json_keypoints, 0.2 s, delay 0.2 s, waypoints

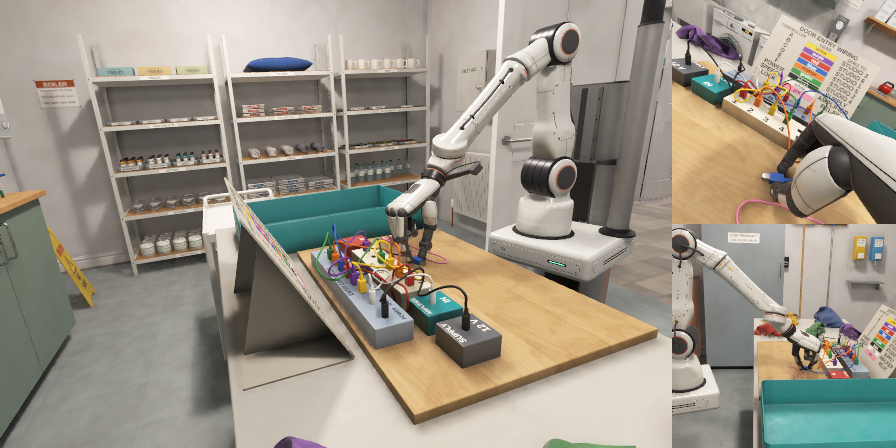R 563 -62 41, 10 16 -98, 98 -20 7, 6, tips 21 47 176, 23 84 178, 10 64 89, -14 60 80, -31 59 72. Base. Camera 1194 536 388, -53 -80 -29, -82 57 -6
{"arm": {"points": [550.6, -80.7, 158.4, 550.5, -59.2, 39.6, 575.4, -64.5, 41.4], "thumb": [20.7, 47.2, 176.1], "index": [22.6, 83.9, 178.4], "middle": [9.6, 64.2, 89.4], "ring": [-14.1, 60.3, 79.9], "little": [-30.8, 59.1, 72.5]}, "base": [0.0, 0.0, 0.000]}

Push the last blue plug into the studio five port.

{"arm": {"points": [549.2, -88.4, 156.1, 548.6, -59.6, 38.8, 574.3, -65.0, 40.3], "thumb": [20.9, 47.3, 176.2], "index": [22.5, 83.4, 178.3], "middle": [9.5, 63.5, 89.1], "ring": [-14.3, 60.0, 79.6], "little": [-30.2, 58.8, 73.0]}, "base": [0.6, -0.8, 0.000]}
